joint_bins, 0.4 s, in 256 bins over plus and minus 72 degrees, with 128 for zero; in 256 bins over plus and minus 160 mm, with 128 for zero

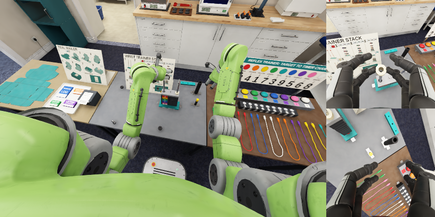R joints 0 14 60 50 126 139 156, 634 -193 275, 26 0 -96, 84 -49 23, 63, tips 18 -13 146, 18 66 147, -18 66 147, -18 -13 147. L joints -7 -20 65 91 36 -96 113, 607 106 347, 79 -21 -57, -26 -97 0, 39, tips 18 27 147, 18 -28 147, -18 -17 145, -18 20 146. Torso joints 726. Base. Camera 99 13 796, 49 10 -87, 19 -98 0

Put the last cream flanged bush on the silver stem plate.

128 128 128 128 128 128 128 127 128 128 128 128 128 128 128 128 128 128 128 128 128 126 124 129 125 135 125 79 128 128 128 128 128 128 128 128 128 128 128 128 128 128 128 128
